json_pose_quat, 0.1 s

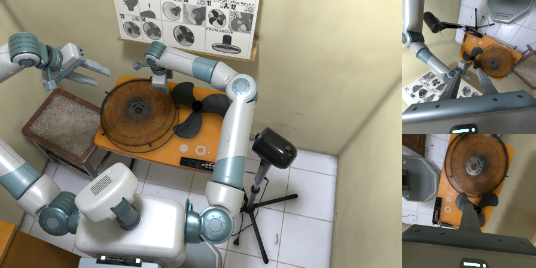R 650 6 965, 5 1 -100, 100 -2 5, 0. L 474 154 1307, 29 -45 -84, -30 80 -53, 50. Base. Camera -163 -246 2259, 43 6 -90, 8 -100 -3
{"right": {"position": [0.650, 0.006, 0.965], "rotation": [0.014, 0.713, 0.701, 0.019], "gripper": 0.000}, "left": {"position": [0.474, 0.154, 1.307], "rotation": [0.105, -0.187, 0.942, -0.259], "gripper": 0.050}, "base": [0.000, 0.000, 0.000]}

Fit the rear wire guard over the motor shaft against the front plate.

{"right": {"position": [0.653, 0.070, 0.913], "rotation": [0.017, 0.701, 0.711, 0.038]}, "left": {"position": [0.437, 0.213, 1.346], "rotation": [0.206, -0.128, 0.924, -0.297]}}
